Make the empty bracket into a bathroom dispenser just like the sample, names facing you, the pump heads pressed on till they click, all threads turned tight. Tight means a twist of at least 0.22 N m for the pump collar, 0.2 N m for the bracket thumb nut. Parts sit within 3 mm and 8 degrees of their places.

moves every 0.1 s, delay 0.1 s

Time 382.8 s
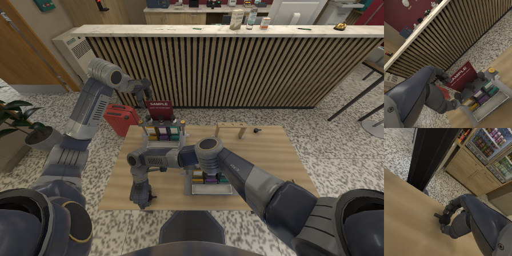C552 R451676279500600500495500400024t515525625i524564626m506564626r490540566l478539559e519598296 L449604368500600500482500402048t515485624i524422626m507422626r490460566l479461559e406597291 E500552

Rt503529490i498486495m499487494
Ri497485495m499486494r500500497
Rr500500497l501500498
Rl501501498
R501497499t503528490r500500497l500501498
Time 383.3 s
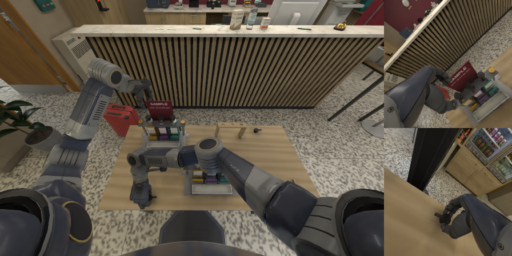C552 R451676279500600500495500400021t515527624i523563625m505563625r490540561l479539555e519598296 L449604368500600500482500402048t515485624i524422626m507422626r490460566l479461559e406597291 E500552

R502487499
R504475500500501500500r500501497l500500498
R508462503500505500500e521487520
R513453506500510500500r500501498l500501498e530484525
R520450509500516500500e541484526
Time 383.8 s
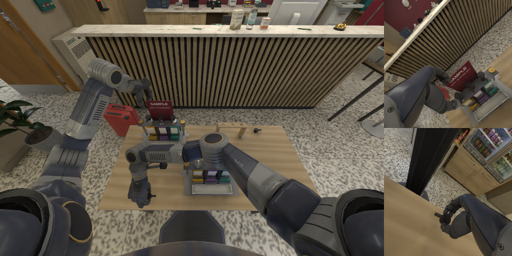C552 R454663280500600500490500400021t515527624i523563625m505563625r490541558l479540553e529593305 L449604368500600500482500402048t515485624i524422626m507422626r490460566l479461559e406597291 E500552

R527451512500520500500e550486523
R533455515500524500500r499501499l500501499e558489518
R536459517499528500500e563490512
R540463518499531500500e567491505
R543467520499533500500t502528490r500501499e569492497
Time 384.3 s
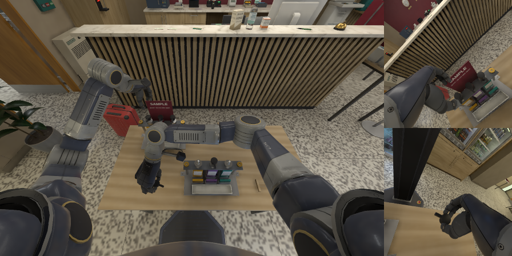C552 R470638288499600500447500415021t515527624i523563625m505563625r490542556l478542551e561586313 L449604368500600500482500402048t515485624i524422626m507422626r490460566l479461559e406597291 E500552

R545472521499535500500e570491489
R547477522500536499500e568490482
R548483523500537499500e565491474
R547488523499537500500e560494467
R545497522499535500500e552497463
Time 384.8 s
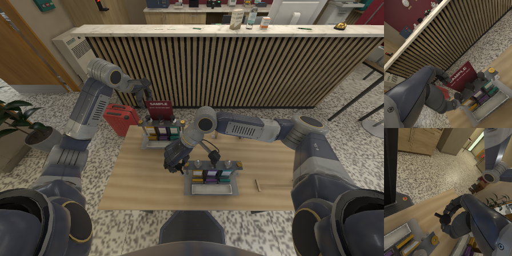C552 R495625301499600500405500468021t514527624i523563625m505563625r490543556l478542551e598582300 L449604368500600500482500402048t515485624i524422626m507422626r490460566l479461559e405597291 E500552

R540506520500532499500
R527511513500522499500
R513513506500511500500
R505510502
R501505500
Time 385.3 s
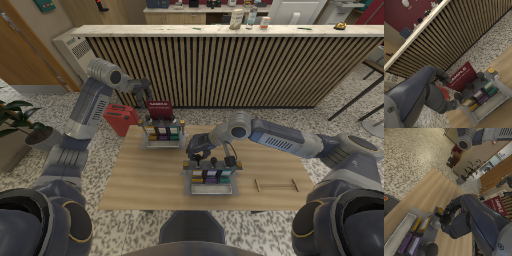C552 R510629309499600500400499510021t514527624i523563625m505563625r490543556l478542551e611584287 L449603368500600500482500402048t515485624i524422626m507422626r490460566l479461559e405597291 E500552

hold
hold
hold
R500503499500501499500
R500506499
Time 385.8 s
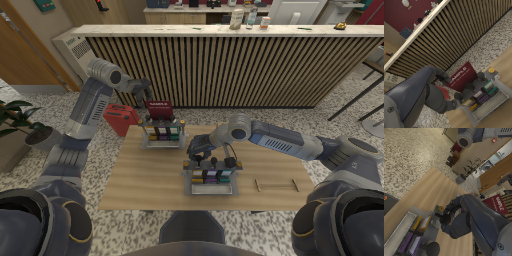C552 R510630309500600500400500510021t514527624i523563625m505563625r490543556l478542551e611584287 L449603368500600500482500402048t515485624i524422626m507422626r490460566l479461559e405597291 E500552

R499507499501501500500
R500506499
R500503499500500500500
hold
hold
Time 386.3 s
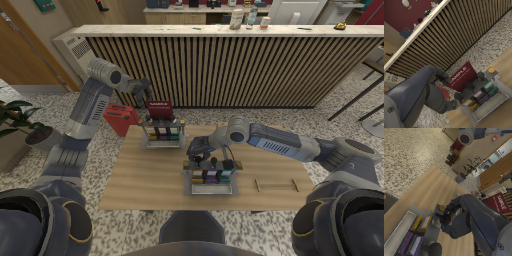C552 R510633309500600500401500511021t514527624i523563625m505563625r490543556l478542551e610585287 L449603368500600500482500402048t515485624i524422626m507422626r490460566l479461559e405597291 E500552

R501503499t503530488i498483494
R501506499t503532487i498482493m501485494
R501508499
R500509499t503532487
R501510498
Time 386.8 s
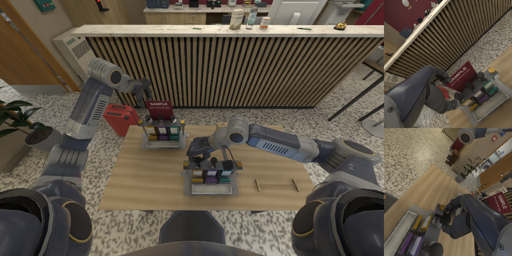C552 R510635309500600500401500511020t512527624i525562625m507563625r490543556l478542551e610587287 L449603368500600500482500402048t515485624i524422626m507422626r490460566l479461559e405597291 E500552

R501510498
R501509499t507533487i496484494m498484493
R501508499
hold
hold
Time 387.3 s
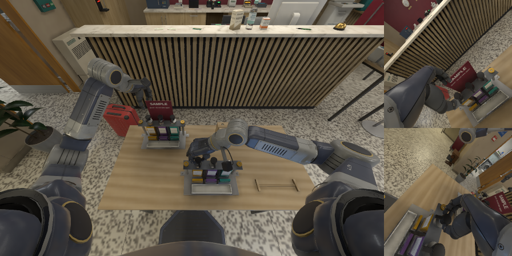C552 R510636310500600501401500511020t511528624i525562625m506563625r490543556l478542551e610587287 L449603368500600500482500402048t515485624i524422626m507422626r490460566l479461559e405597292 E500552

hold
R501503499
R501499499
R501498499e500495502
R501497499
hold
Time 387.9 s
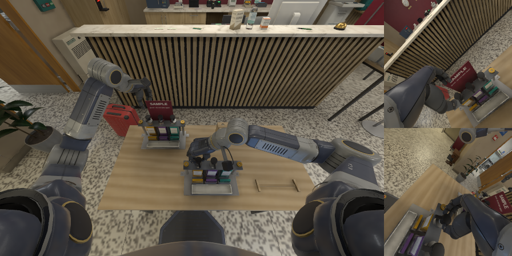C552 R510635309500600500401500510020t511528624i525562625m506564625r490543556l478542551e611586286 L449604368500600500482500402048t515485624i524422626m507422626r490460566l479461559e406597291 E500552

hold
hold
hold
R500500499t503517495i498492497m500491496
R500502499t499500500i500499500m500499500
R500502499t500499500i500502500m500501500
